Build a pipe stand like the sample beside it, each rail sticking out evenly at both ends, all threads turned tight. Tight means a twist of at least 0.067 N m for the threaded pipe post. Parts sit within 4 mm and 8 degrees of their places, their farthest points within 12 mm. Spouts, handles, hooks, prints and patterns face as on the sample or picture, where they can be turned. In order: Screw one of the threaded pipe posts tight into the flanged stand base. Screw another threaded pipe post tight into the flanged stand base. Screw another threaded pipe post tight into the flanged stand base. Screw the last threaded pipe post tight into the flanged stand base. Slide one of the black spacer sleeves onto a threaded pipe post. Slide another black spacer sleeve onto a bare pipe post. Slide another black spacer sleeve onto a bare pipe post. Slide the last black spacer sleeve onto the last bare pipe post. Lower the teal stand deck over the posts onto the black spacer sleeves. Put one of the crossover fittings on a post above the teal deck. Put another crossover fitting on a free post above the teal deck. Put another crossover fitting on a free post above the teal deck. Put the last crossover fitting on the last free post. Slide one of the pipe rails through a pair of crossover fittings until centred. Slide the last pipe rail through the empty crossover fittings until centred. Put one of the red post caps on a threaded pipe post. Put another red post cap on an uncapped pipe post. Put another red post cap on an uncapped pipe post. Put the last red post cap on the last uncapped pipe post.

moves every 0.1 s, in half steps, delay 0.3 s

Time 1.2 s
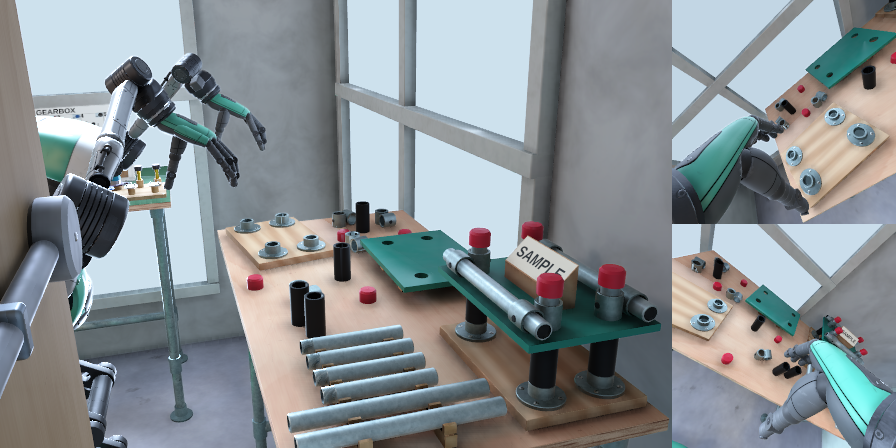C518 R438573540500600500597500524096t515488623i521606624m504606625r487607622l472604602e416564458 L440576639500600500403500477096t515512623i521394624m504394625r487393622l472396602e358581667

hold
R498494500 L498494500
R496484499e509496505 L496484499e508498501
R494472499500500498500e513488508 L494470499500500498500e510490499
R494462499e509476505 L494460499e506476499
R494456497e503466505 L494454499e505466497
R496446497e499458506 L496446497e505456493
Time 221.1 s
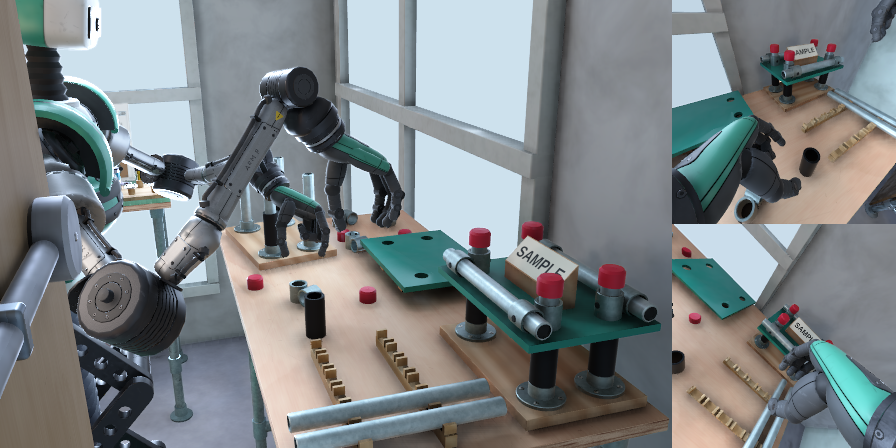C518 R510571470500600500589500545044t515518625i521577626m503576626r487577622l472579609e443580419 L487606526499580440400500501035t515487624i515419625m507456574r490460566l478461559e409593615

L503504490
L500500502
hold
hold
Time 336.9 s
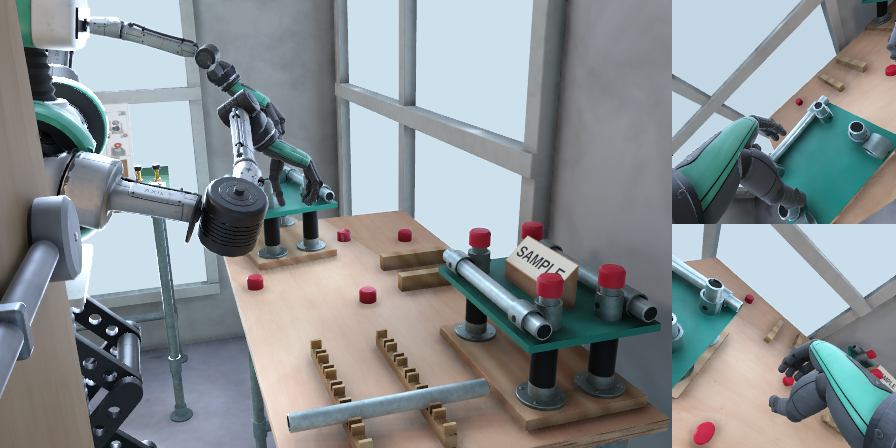C518 R478591568500600499594501533036t515521625i521573626m504573626r488573622l472575610e462572479 L453570637501600500401501485087t515504624i524402625m506402625r490459566l479461559e348500626

R526518421500472500500
R532522404500466500500
R533524396500464500500
R533522396500464500500
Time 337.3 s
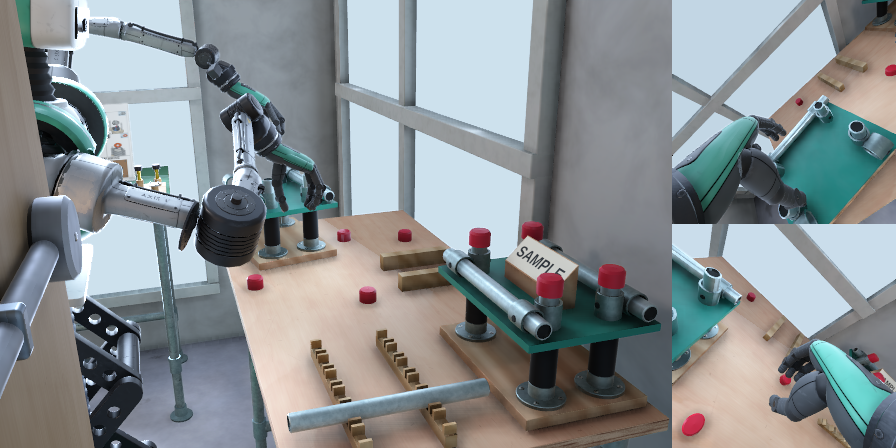C518 R481593561500600499591500542035t515522625i521572626m504572626r488572622l472575610e463573472 L453570637501600500401501485087t515504624i524402625m506402625r490459566l479461559e348500626

R533522398500464500500e459490379
R533522398500464502500e454482388
R533522398500464502500e450478400
R533524396500464500500
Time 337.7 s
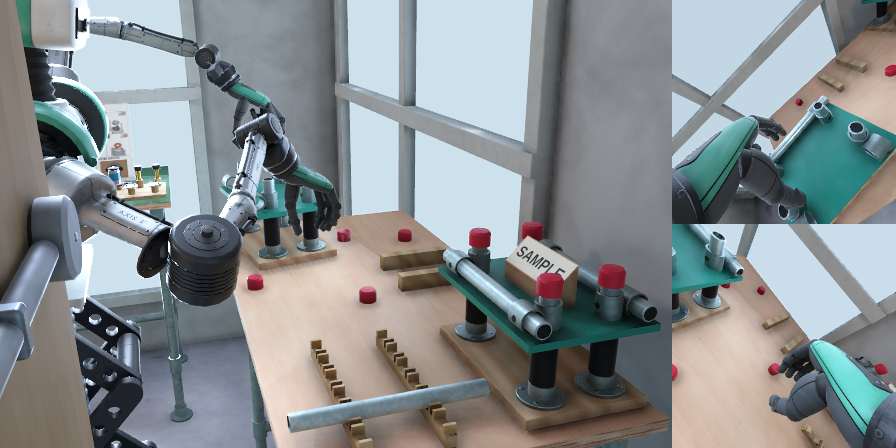C518 R488598539500600500577500564035t515522625i521572626m504572626r488572622l472575610e458576446 L453570637501600500401501485087t515504624i524402625m506402625r490459566l479461559e348500626

R535524396500464500500
R535524396500464500500
R533524398500464500500
R533524398500462500500
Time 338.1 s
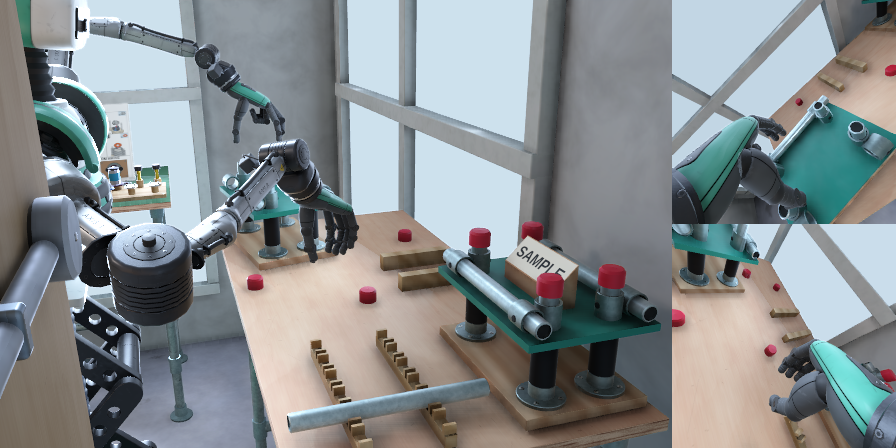C518 R496603515500600500554500584035t515522625i521572626m504572626r488572622l472575610e445570420 L453570637501600500401501485087t515504624i524402625m506402625r490459566l479461559e348500626

R533524398500462500500
R535522398500462500500
R533522398498464500500
R533524398498464500500
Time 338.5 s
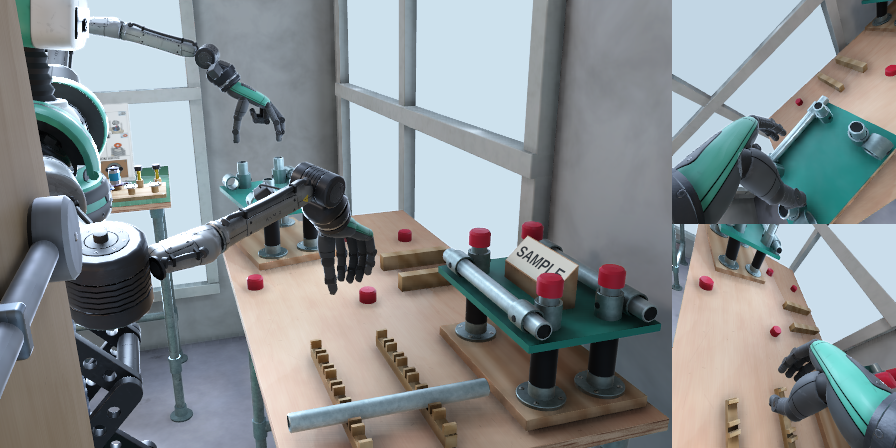C518 R503608493499600501530500595035t515522625i521572626m504572626r488572622l472575610e437566412 L453570637501600500401501485087t515504624i524402625m506402625r490459566l479461559e348500626

R533524398498462500500
R533524398500462500500
R535524398498462500500
R535522400498464500500e537506538
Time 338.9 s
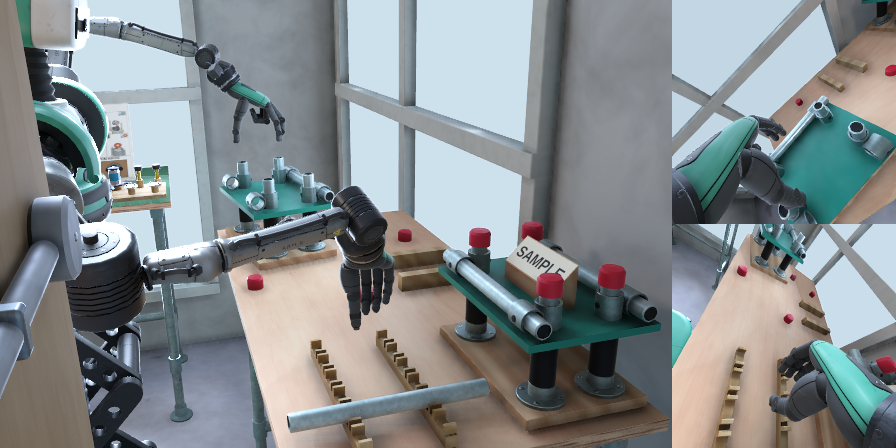C518 R510613471499600500504500600035t515522625i521572626m504572626r488572622l472575610e437567412 L453570637501600500401501485087t515504624i524402625m506402625r490459566l479461559e348500626

R529518415498468500500e539500540
R522514434498476500500e535496537
R511508465498486500500
R504502488
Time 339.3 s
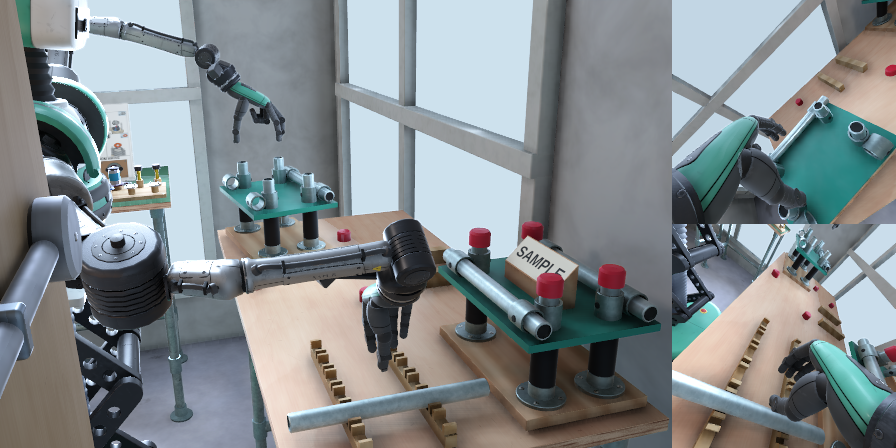C518 R517618450499600502479498598035t515522625i521572626m504572626r488572622l472575610e444569419 L453570637501600500401501485087t515504624i524402625m506402625r490459566l479461559e348500626

hold
hold
R502518500498500500500
R502538500
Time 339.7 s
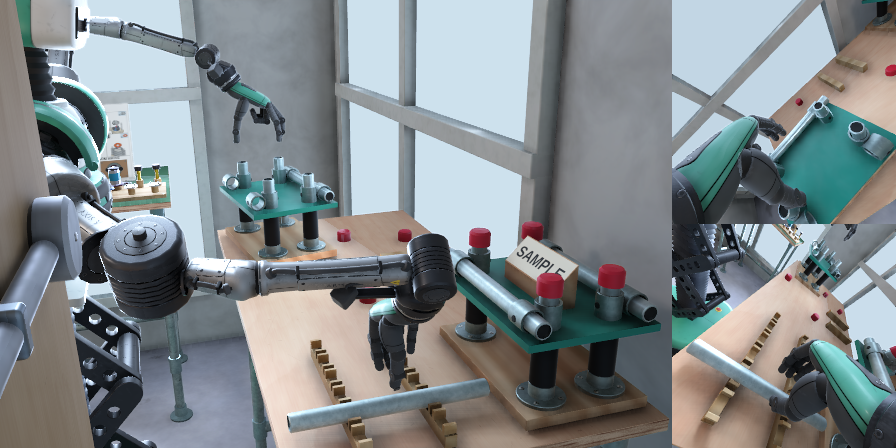C518 R519619446499600501473499596035t515522625i521572626m504572626r488572622l472575610e447568423 L453570637501600500401501485087t515504624i524402625m506402625r490459566l479461559e348500626

R500552502
R500552500
R500544500
R500530500
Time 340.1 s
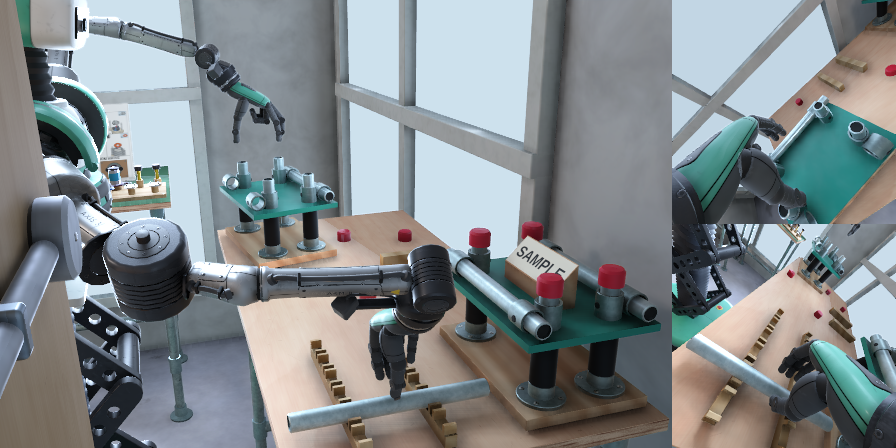C518 R519626446499600500472499596035t515522625i521572626m504572626r488572622l472575610e448571424 L453570637501600500401501485087t515504624i524402625m506402625r490459566l479461559e348500626

R498516500
hold
R500500500
hold
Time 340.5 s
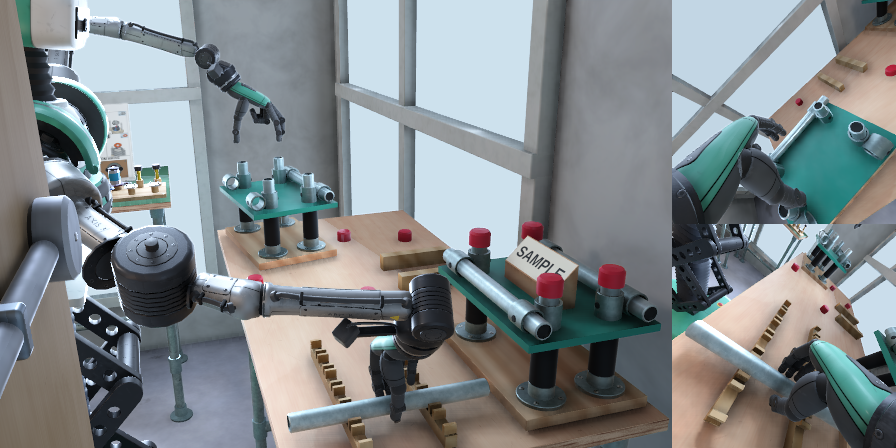C518 R519633446499600501472499596035t515522625i521572626m504572626r488572622l472575610e448573426 L453570637501600500401501485087t515504624i524402625m506402625r490459566l479461559e348500626

Rt500503500i500497500m500496500r500497500l500498500
Rt500505500i500494500m500494500r500495500l500496500
Rt500505500m500494500r500495500
Rt500505500i500494500m500494500r500495500l500496500
Rt500505500i500494500m500494500r500495500l500495500
Rt500505500i500494500m500494500r500495500l500494500
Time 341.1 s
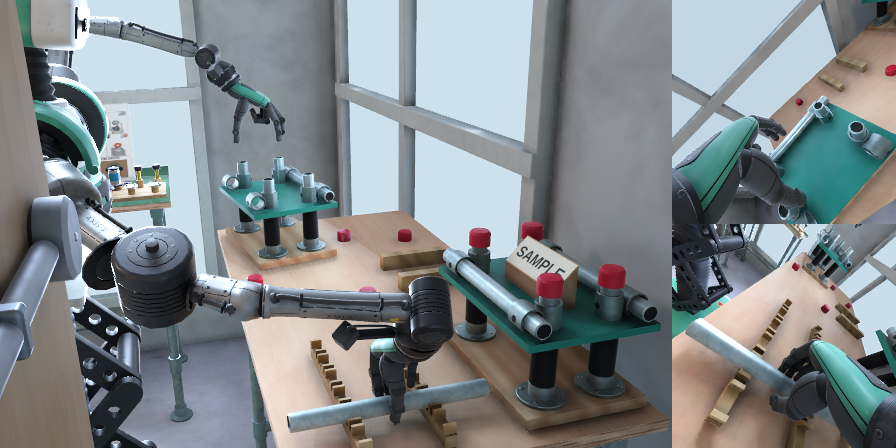C518 R519633446499600500473499596030t515524625i521569626m504569626r488569622l472573610e448573426 L453570637501600500401501485087t515504624i524402625m506402625r490459566l479461559e348500626

Rt500510497i500495498m500497498r500498499l500492500
Rt501520493i500491496m500496497r500497499
Rt503529489i500487495m500494496r500496498
Rt503527490m500493497r500496499l500497499
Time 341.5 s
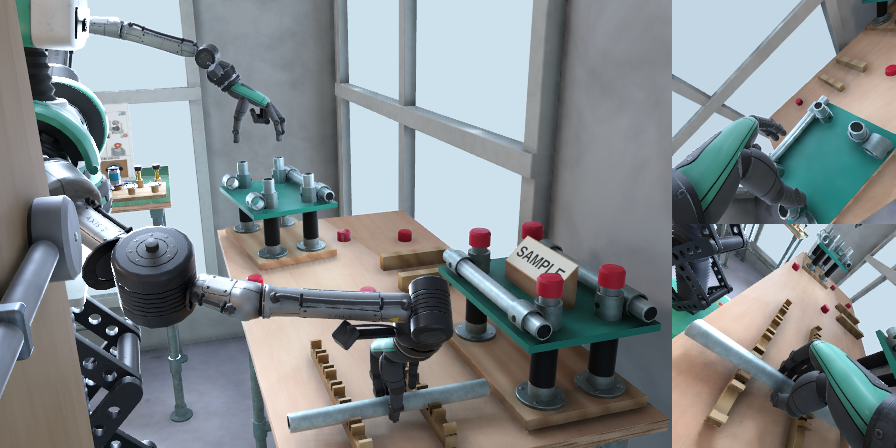C518 R519633446499600501472499596021t515527625i521563626m504563627r488564622l472566610e448573426 L453570637501600500401501485087t515504624i524402625m506402625r490459566l479461559e348500626

Ri499486495m500492497
hold
hold
Rl501498500
